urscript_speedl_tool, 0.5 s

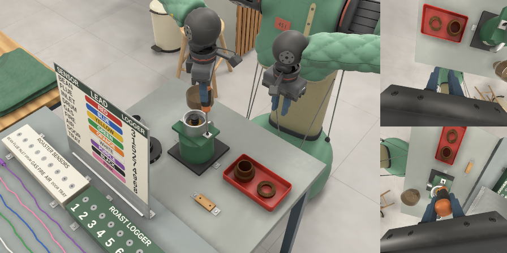R 4 691 779, 0 100 0, -19 0 -98, 29. L 218 767 787, 0 100 0, -73 0 69, 22. Camera 989, -4 72 69, 100 5 0

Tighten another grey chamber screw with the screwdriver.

speedl(in_tool([0.001, 0.002, -0.021, 0.01, 0.00, -0.85]), a=5) # right
rq_move(201) # right
speedl(in_tool([-0.001, 0.000, 0.000, 0.00, 0.00, 0.00]), a=5) # left
rq_move(204) # left
